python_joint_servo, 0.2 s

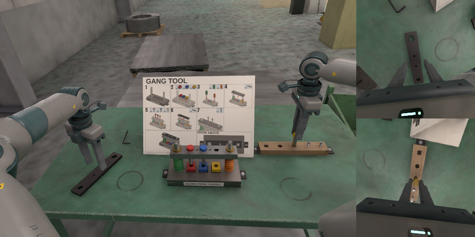R joints 110 53 -100 95 -78 95 -28, 615 -365 940, 0 0 -100, 94 -35 0, 23. L joints 114 35 -124 67 -64 81 -20, 736 353 912, 0 0 -100, -70 -71 0, 57. Torso joints 562. Base. Camera 45 193 1485, 82 -18 -54, -26 -96 -7
right.servo_j([1.914, 0.928, -1.745, 1.664, -1.362, 1.652, -0.491])
right.gripper.move(0.023)
left.servo_j([1.993, 0.609, -2.158, 1.166, -1.124, 1.412, -0.356])
left.gripper.move(0.057)
torso.move(0.562)
base.move(0.000, 0.000, 0.000)

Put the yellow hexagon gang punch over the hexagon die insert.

right.servo_j([1.947, 0.917, -1.726, 1.640, -1.336, 1.697, -0.497])
right.gripper.move(0.000)
left.servo_j([1.993, 0.610, -2.158, 1.167, -1.124, 1.412, -0.355])
